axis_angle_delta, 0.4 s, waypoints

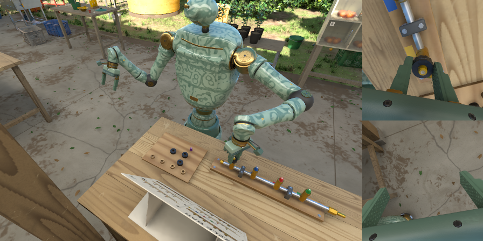R 409 -501 143, 48 0 -88, 0 -100 0, 110. L 423 401 101, 0 0 -100, 91 -42 1, 31. Base. Camera 967 520 791, -59 -45 -67, -60 80 0

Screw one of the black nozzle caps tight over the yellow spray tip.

right position: 0.0 0.0 0.0
left position: 0.0 0.0 0.0; rotation: 0.00 0.00 -1.00 51.9; gripper: 2.5
base: 0.0 0.0 0.0
